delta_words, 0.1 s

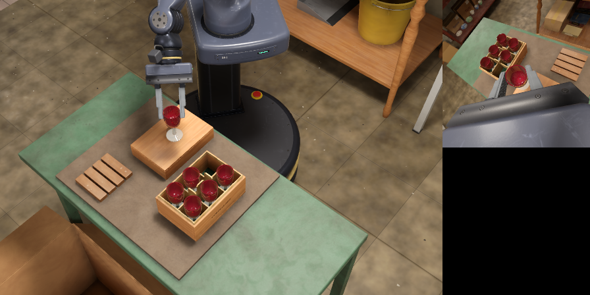R -147 1056 914, 3 69 -73, -100 0 -4, 41. Base. Camera 1260, -2 79 61, 100 2 0

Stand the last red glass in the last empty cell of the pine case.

R right 40 up 1 near 34 ccw 4 close 10 B500500500
